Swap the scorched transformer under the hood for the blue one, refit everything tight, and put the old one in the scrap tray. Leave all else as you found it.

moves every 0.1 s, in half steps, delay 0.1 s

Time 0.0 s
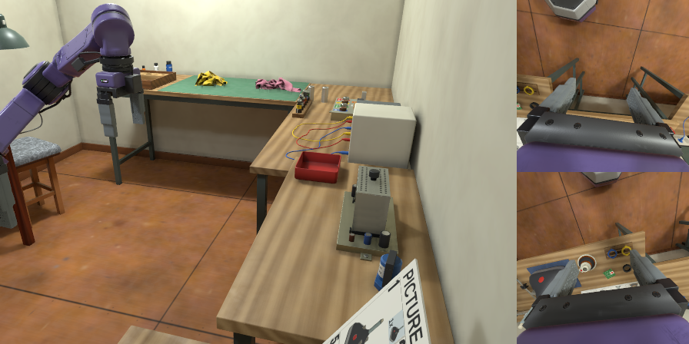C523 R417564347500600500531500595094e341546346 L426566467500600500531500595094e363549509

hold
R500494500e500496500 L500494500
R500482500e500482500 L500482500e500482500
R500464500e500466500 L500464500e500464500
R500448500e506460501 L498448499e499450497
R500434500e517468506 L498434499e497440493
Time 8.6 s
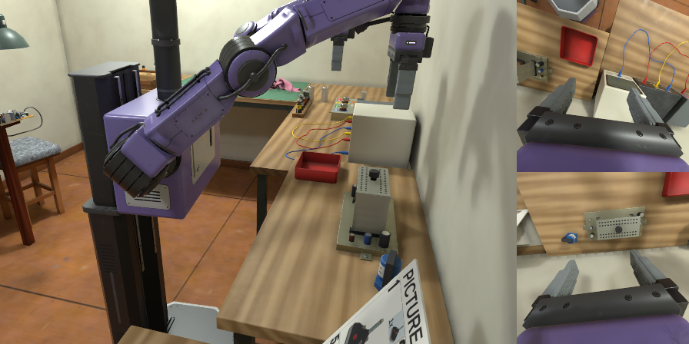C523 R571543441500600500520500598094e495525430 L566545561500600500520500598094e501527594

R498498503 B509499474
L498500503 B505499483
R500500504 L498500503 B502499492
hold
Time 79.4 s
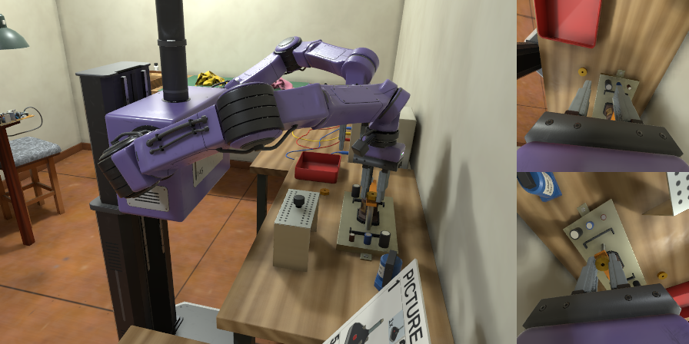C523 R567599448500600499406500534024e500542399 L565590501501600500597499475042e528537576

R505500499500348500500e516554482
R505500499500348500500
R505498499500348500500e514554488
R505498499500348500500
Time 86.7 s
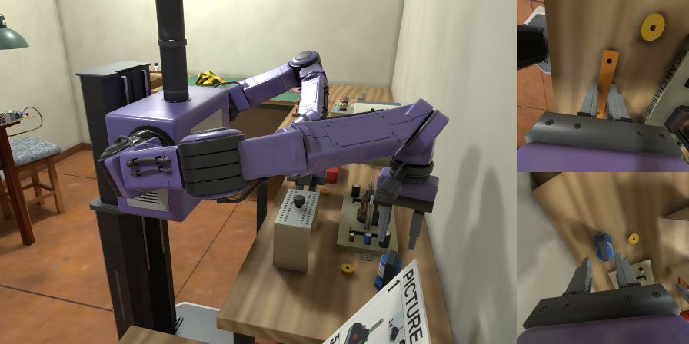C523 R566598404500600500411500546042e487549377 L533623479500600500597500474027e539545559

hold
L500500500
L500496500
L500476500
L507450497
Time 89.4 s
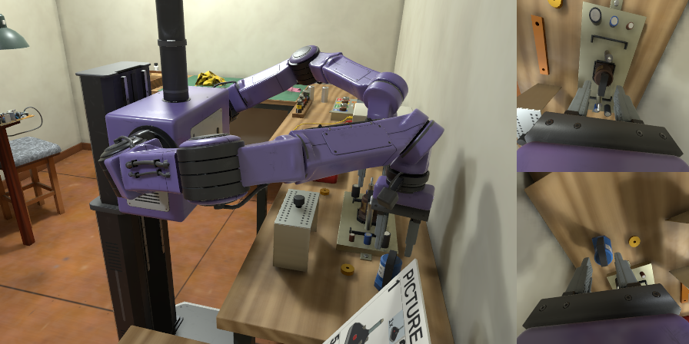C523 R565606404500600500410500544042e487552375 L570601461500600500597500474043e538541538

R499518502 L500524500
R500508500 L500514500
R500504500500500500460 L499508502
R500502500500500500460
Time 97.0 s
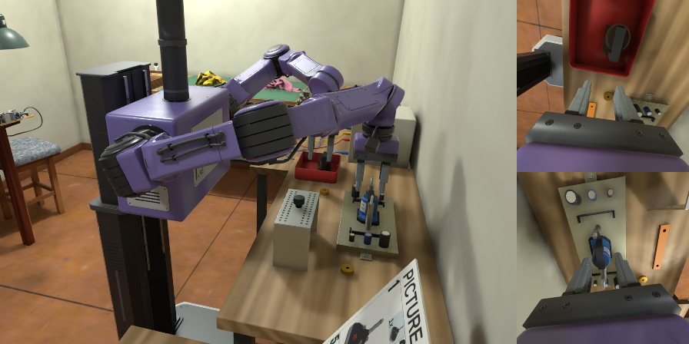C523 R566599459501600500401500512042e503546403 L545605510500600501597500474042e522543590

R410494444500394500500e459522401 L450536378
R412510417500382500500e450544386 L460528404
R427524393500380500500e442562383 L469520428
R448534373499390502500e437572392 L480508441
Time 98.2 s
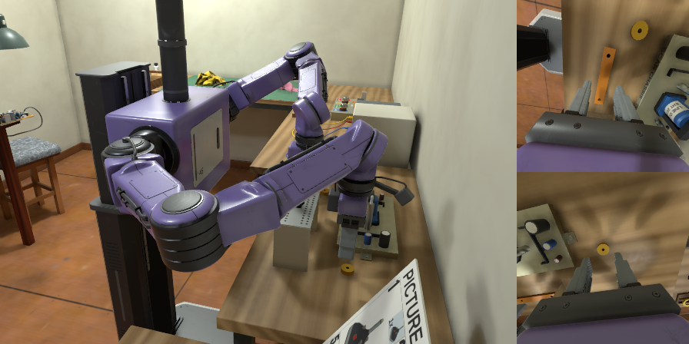C523 R546611413499600500474500403042e478569365 L533613478500600500597500474042e536539560

R501512498
hold
hold
hold
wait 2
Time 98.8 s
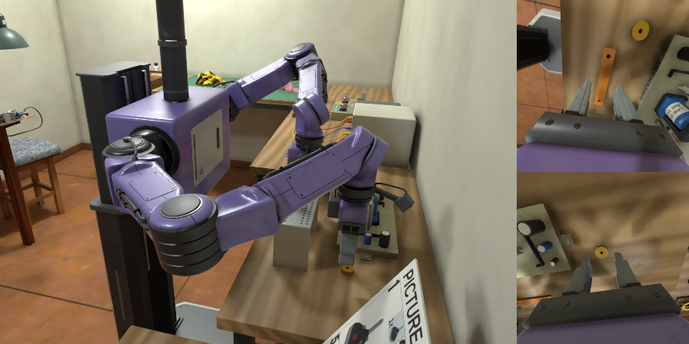C523 R547613412500600501475501403042e478570365 L533613478500600500597500474042e536539560

hold
R502500501
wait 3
L500524500
L500544500
L500554500
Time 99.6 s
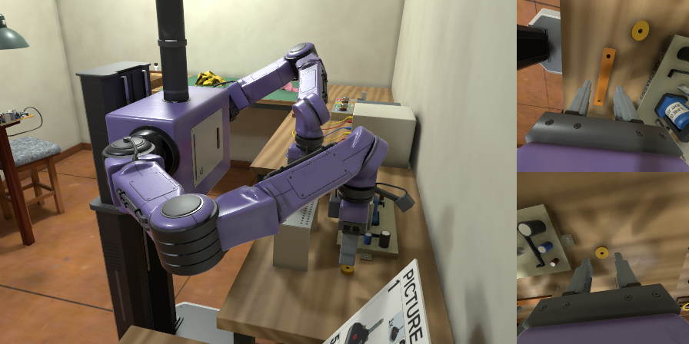C523 R547613413500600501475501403042e478570365 L533615479500600500597500474042e537541560

L500544500
L500530500
R497500501 L499518502
L500508500
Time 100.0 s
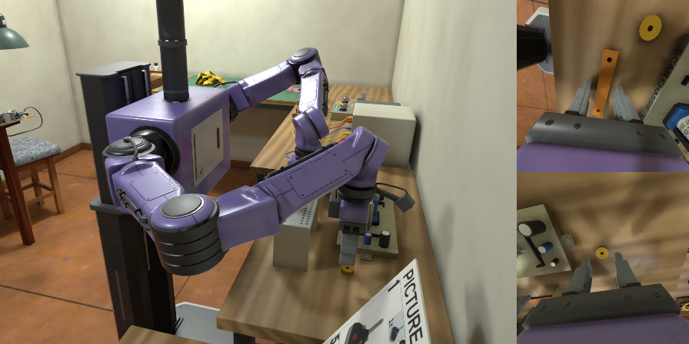C523 R547613413500600501475501403042e478570365 L533622479500600500597500474042e538543559

L500504500500500500460
L500500500500500500460
L500500500500500500460
L500500500500500500490
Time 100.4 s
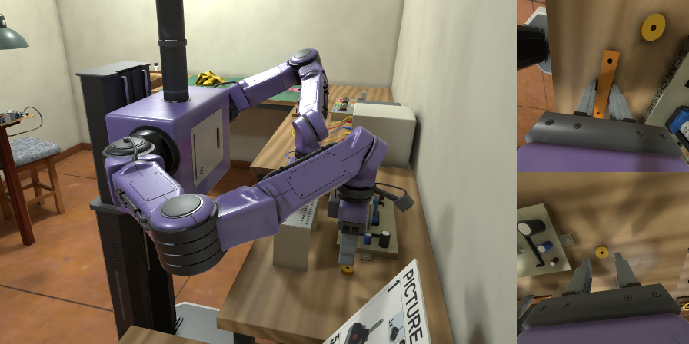C523 R547613413500600501475501403042e478570365 L533623479500600500597500474021e538544559

L500500500500500500490
L500500500500500500490
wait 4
R505522499 L504480498
R510544499498502499500 L510458495
R508552498 L539434482
R505544499e498526499 L565424469
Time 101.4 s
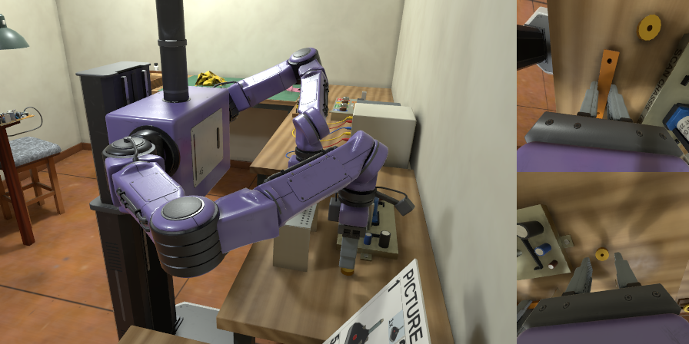C523 R548619412500600500474500403042e479572366 L535617478500600500597500474021e537542559

R501530498e497520498 L589416458
R500518500e497514498 L599414452
R500508500 L604412451
R499504502500500500460 L604414451
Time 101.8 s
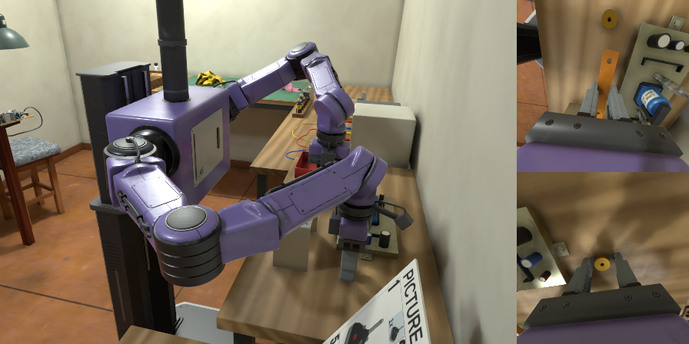C523 R548623412500600500474500404042e479575366 L549605471499600501597501474021e536537551

R500500500500500500460 L597420456
R500500500500500500473 L585434460
L565466469
L546498479
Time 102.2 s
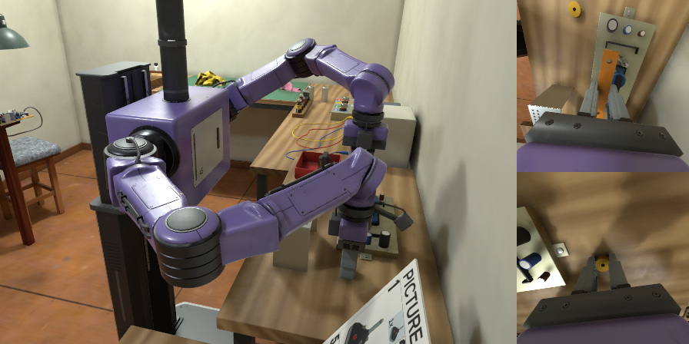C523 R548623412500600500474500404024e479575366 L567591462499600500597501474021e535535539

L525518489
L511524497
L503518499
L500512500
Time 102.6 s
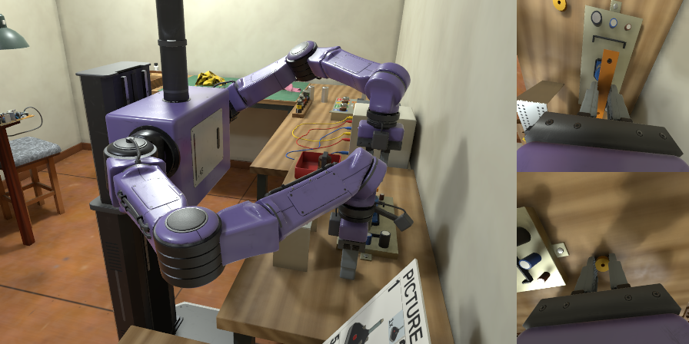C523 R548623412500600500474500404024e479575366 L570594461500600500597500474021e536537537

hold
hold
hold
hold
hold
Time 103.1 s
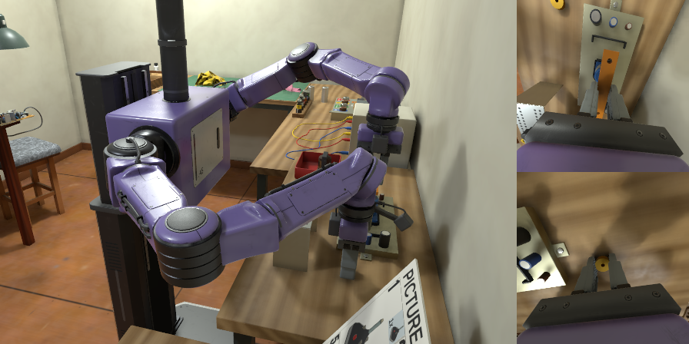C523 R548623412500600500474500404024e479575366 L570595461500600500597500474021e536537537

L499504502498500499500
L499508502
L499520502
L500530500
L500536500
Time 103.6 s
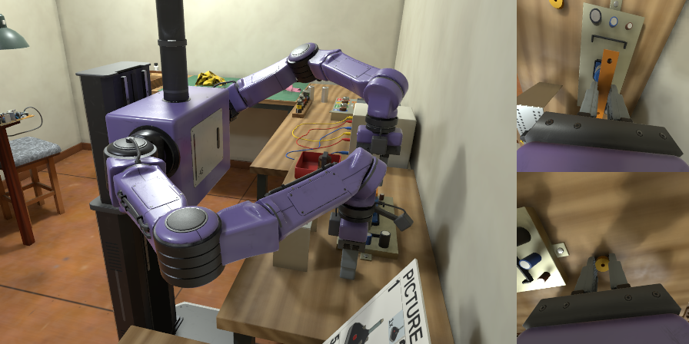C523 R548623412500600500474500404024e479575366 L570597461500600500597500474021e536539538

L500536500
L500524500
hold
hold
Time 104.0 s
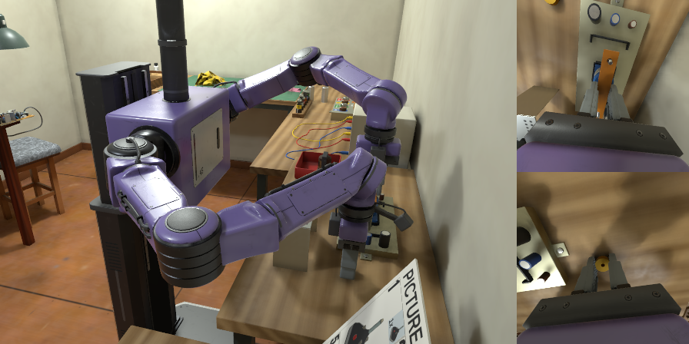C523 R548623412500600500474500404024e479575366 L570602461500600500597500474021e537541538

L500502500500500500522
hold
hold
hold
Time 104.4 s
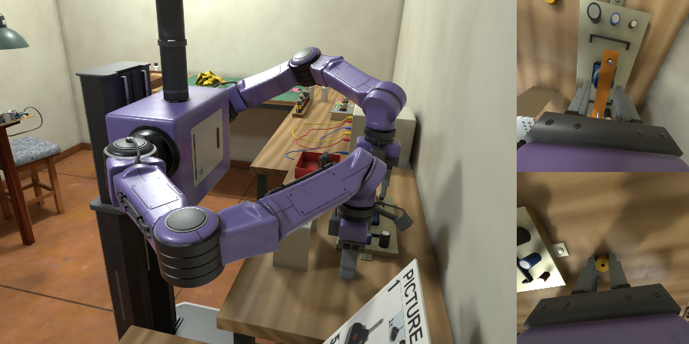C523 R548623412500600500474500404024e479575366 L570603461500600500597500474043e538541538

L500496500
L500476500
R500496500500498500500 L498452503
R499482502500484500500 L487438522
R503464507500464500500 L474442547
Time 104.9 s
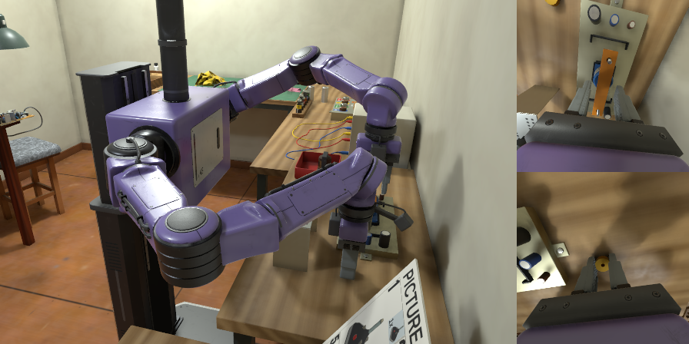C523 R548623412500600500475500403024e479575366 L570598461500600500597500474043e536538539

R515442533500434500500e531488519 L457466584
R531428561500406500500e556488539 L442494612
R545418588500384500500e578486561 L432514632
R553412602500370500500e586480578 L429526637
